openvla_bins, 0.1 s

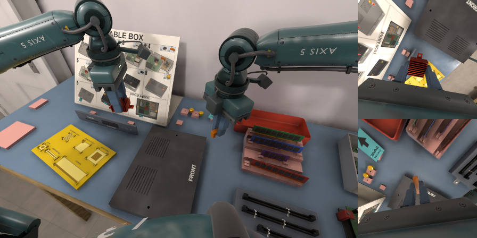R 107 27 439, -1 73 69, 48 61 -63, 10. L -162 -46 459, 1 72 69, -1 69 -72, 41. Base. Camera 436, 0 -72 -69

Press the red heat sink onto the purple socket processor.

128 128 128 128 128 128 0 128 128 128 128 128 128 73 127 123 127
